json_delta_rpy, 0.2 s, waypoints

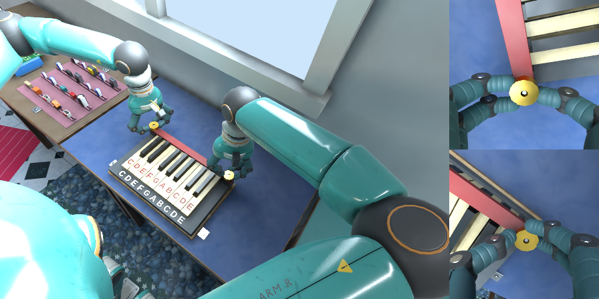R 468 -128 73, -2 2 -100, 65 -76 -3, 14, tips 0 -16 145, 12 9 145, -12 20 147. L 466 139 54, 4 -1 -100, -97 23 -4, 15, tips 0 19 129, 12 -16 130, -12 -11 129. Base. Camera 188 -275 619, 50 29 -82, 59 -81 7

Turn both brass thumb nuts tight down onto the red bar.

{"right": {"position": {"x": -2.1, "y": -4.9, "z": 0.1}, "rotation": {"roll": -0.3, "pitch": 0.5, "yaw": -16.5}, "grip": 0.00, "thumb": {"thumb_x": 0.0, "thumb_y": 22.6, "thumb_z": -11.1}, "index": {"index_x": 0.0, "index_y": -5.1, "index_z": -2.7}, "middle": {"middle_x": 0.0, "middle_y": -24.5, "middle_z": -10.4}}, "left": {"position": {"x": -0.3, "y": -4.6, "z": 0.4}, "rotation": {"roll": 0.1, "pitch": 0.1, "yaw": -15.8}, "grip": 0.01, "thumb": {"thumb_x": 0.0, "thumb_y": -13.1, "thumb_z": -6.6}, "index": {"index_x": 0.0, "index_y": 12.5, "index_z": -5.4}, "middle": {"middle_x": 0.0, "middle_y": 5.6, "middle_z": -3.6}}, "base": {"forward": -0.7, "left": 0.4, "turn_left": 0.0}}
